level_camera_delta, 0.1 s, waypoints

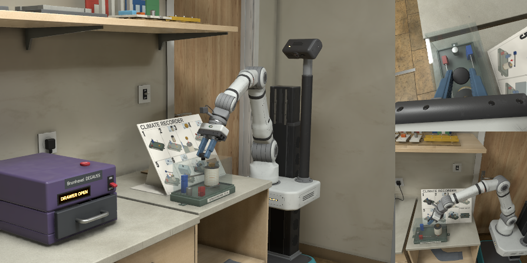R 24 392 1950, -39 83 -41, -72 1 69, 29. Camera 555, 0 15 99, 100 0 0

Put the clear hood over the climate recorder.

R500500500499500499512
